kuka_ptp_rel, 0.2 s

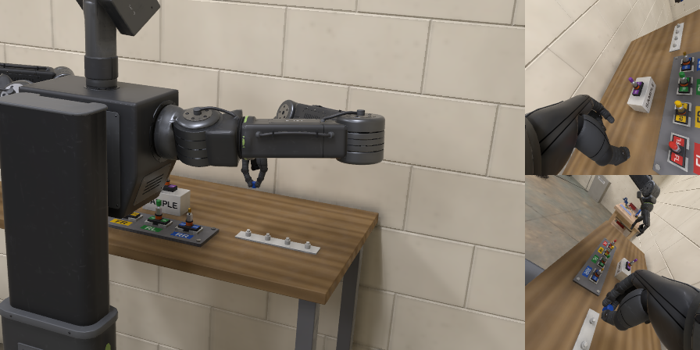R joints 107 77 -111 127 112 -54 -39, 384 -206 1030, 0 -1 -100, 18 98 -1, 5, tips 13 29 104, 20 45 105, 5 48 106, -8 34 49, -18 34 44. L joints 132 82 -135 129 84 -48 14, 431 260 1042, 0 0 -100, -82 57 0, 28, tips 13 -11 104, 13 -68 105, 5 -37 62, -8 -33 55, -18 -33 50. Torso joints 760. Base. Camera -1072 -769 1567, 89 33 -31, 37 -93 5

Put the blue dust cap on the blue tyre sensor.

R: PTP_REL {A1 0.65, A2 -8.34, A3 -2.04, A4 1.85, A5 -5.76, A6 5.93, A7 10.98}
R: GRIP(0.0)
L: PTP_REL {A1 -0.10, A2 0.04, A3 -0.09, A4 0.04, A5 -0.19, A6 0.13, A7 0.05}
L: GRIP(28.4)
SET_torso({t1 1.0})
